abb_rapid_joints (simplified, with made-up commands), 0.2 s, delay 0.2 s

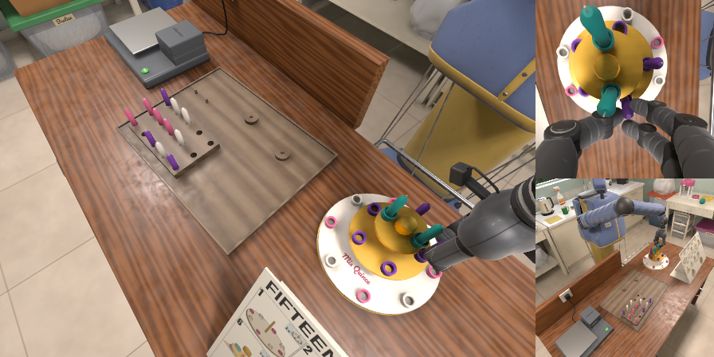R joints 118 -2 -109 104 -64 25 19, 589 227 159, -4 -1 -100, -100 4 4, 2, tips 0 -13 177, 15 16 179, -15 7 176. Torso joints 574. Camera 898 178 594, -26 -43 -86, -85 52 0
MoveAbsJ [117.9,-2.4,-108.8,103.9,-64.1,24.9,18.8], v10, fine, tool0;
g_MoveTo 1.5;
Set_thumb [0.0,-12.6,176.9];
Set_index [15.2,16.1,178.9];
Set_middle [-15.2,6.8,176.5];
Set_torso [574.4];

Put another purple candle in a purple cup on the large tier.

MoveAbsJ [117.1,-2.6,-109.3,103.9,-63.8,23.9,18.9], v20, fine, tool0;
g_MoveTo 0.0;
Set_thumb [0.0,-6.9,174.8];
Set_index [15.2,7.2,175.9];
Set_middle [-15.2,6.5,176.3];
